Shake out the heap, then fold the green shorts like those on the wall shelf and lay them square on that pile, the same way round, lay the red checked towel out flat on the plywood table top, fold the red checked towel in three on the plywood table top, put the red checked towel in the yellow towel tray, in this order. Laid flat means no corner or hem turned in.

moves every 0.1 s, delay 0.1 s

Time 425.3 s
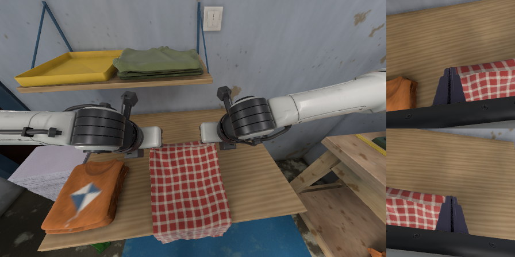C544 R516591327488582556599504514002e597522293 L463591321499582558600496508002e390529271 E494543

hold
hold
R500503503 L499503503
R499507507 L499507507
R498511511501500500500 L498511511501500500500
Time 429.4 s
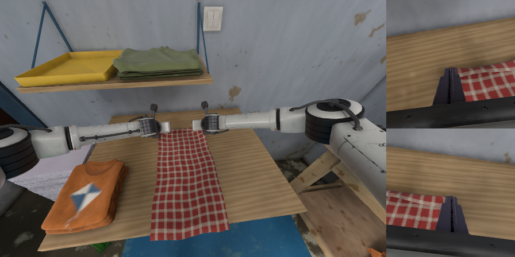C544 R508626385486569571599504515002e576547303 L456626379497570572600496508002e407552282 E494543

R500501508 L500501508501500500500
R500501511501500500500 L499501510
R500500511 L499501511501501501500
R500500511 L499501511
R499500512 L499500511501500500500
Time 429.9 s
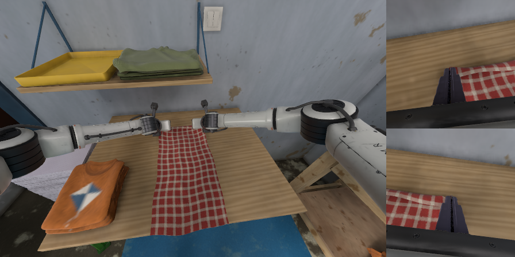C544 R508626390486569571599503516002e574548303 L455626384497569573600496508002e409553283 E494543

R500500512501500500500 L498500511
R500500509 L499501509
R500500506 L500501506
hold
hold
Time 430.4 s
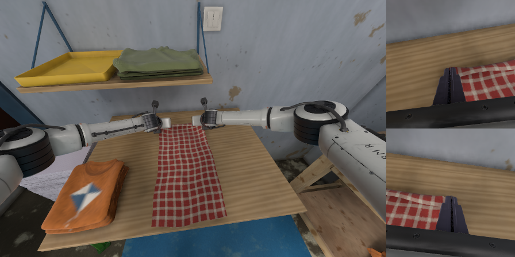C544 R508626395486568572599504516002e570549303 L455626389497568573600496508002e413554284 E494543

hold
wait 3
R500500500500500500540 L499500500500500501540
R501500500500500500540 L500500500500500501540e501496501
R501500500500500500540 L500499501500500500540
R500500500500500500540 L500499500500500500540
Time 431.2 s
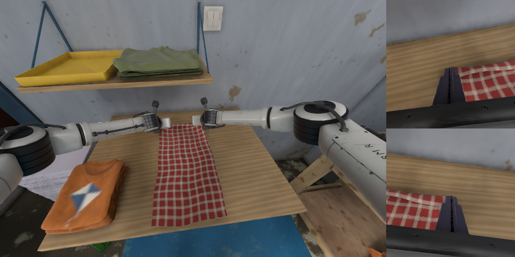C544 R508626395486568572599504516003e571549303 L455626389496568573600497508002e413553285 E494543

R499500500500500500532 L500500500500500500540
L501500500500500500540
R500500500 L501501500500500500540
L500500500500500500534
L500500500
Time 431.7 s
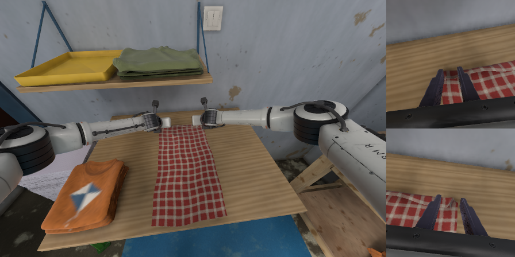C544 R508626395486568572599504516045e570549303 L455626389496568573600497508041e413553285 E494543

hold
hold
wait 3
R501500499500502501500 L500500499500502501500
R502499498500503503497 L501499497500503503497
R502499497499505506500 L501498496500506506500
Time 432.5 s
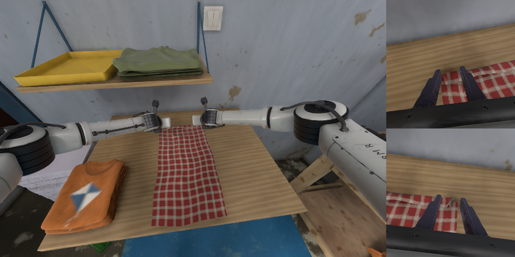C544 R508626395486568572599504515045e571549303 L455626389497568573600498507044e413553285 E494543

R503499495498508509500 L501498495499508509500
R503498494497510511500 L501498495499510511500
R504498494497511512500 L501498494499512512500
R504498493497512512500 L501498492499513512500
R505497493497512512497 L502497492499513512497
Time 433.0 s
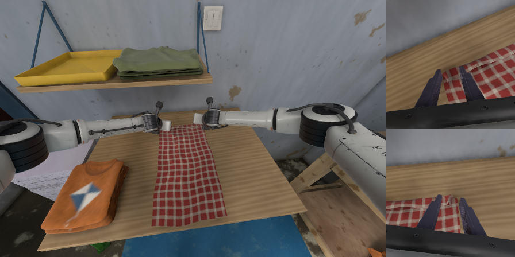C544 R510625392486569571598522499042e575550302 L455625386497568573598515490041e411550285 E494543

R505497494498512512500 L502498492499512513500e501487502
R504498493498511512500 L502498493499512513500
R504498493497511512500 L503498494499513513500
R504498494497512512497 L502498494499513513497
R503499495497511512500 L503498495499513512500
